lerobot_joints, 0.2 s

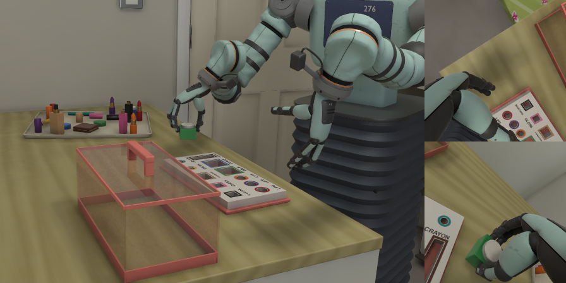R joints 30 26 -22 113 55 -144 123, 485 -234 886, 0 -1 -100, 76 -65 1, 36, tips 13 14 104, 20 62 105, 5 63 105. L joints 70 15 13 42 81 -136 143, 634 146 966, -8 -87 -49, -4 -48 87, 81, tips 13 10 103, 18 -89 104, 3 -90 105. Torso joints 263. Base. Camera 1371 611 1195, -73 -63 -27, -66 75 4
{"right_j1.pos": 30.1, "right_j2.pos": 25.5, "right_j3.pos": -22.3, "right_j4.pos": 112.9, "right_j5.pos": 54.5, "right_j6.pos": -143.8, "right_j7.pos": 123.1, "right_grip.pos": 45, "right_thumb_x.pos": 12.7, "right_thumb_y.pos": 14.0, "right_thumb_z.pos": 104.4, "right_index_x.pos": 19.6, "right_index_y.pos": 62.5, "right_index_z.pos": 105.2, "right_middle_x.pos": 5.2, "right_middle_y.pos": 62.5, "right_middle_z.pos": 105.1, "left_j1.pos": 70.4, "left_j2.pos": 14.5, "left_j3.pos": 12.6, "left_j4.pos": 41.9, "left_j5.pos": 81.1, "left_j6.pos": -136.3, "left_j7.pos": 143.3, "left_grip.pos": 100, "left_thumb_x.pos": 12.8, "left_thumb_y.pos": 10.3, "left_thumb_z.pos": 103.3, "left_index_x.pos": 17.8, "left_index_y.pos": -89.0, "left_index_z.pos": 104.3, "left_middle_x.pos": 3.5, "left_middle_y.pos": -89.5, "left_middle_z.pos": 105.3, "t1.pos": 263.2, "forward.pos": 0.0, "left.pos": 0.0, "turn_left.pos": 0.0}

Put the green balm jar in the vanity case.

{"right_j1.pos": 34.7, "right_j2.pos": 23.6, "right_j3.pos": -28.5, "right_j4.pos": 109.0, "right_j5.pos": 53.0, "right_j6.pos": -138.8, "right_j7.pos": 120.7, "right_grip.pos": 26, "right_thumb_x.pos": 13.7, "right_thumb_y.pos": 22.4, "right_thumb_z.pos": 103.6, "right_index_x.pos": 19.2, "right_index_y.pos": 58.2, "right_index_z.pos": 104.5, "right_middle_x.pos": 5.1, "right_middle_y.pos": 58.6, "right_middle_z.pos": 104.0, "left_j1.pos": 70.4, "left_j2.pos": 14.5, "left_j3.pos": 12.6, "left_j4.pos": 41.9, "left_j5.pos": 81.1, "left_j6.pos": -136.4, "left_j7.pos": 143.4, "left_grip.pos": 100, "left_thumb_x.pos": 12.8, "left_thumb_y.pos": 10.3, "left_thumb_z.pos": 103.3, "left_index_x.pos": 17.8, "left_index_y.pos": -89.0, "left_index_z.pos": 104.3, "left_middle_x.pos": 3.5, "left_middle_y.pos": -89.5, "left_middle_z.pos": 105.3, "t1.pos": 262.9, "forward.pos": 0.0, "left.pos": 0.1, "turn_left.pos": 0.0}
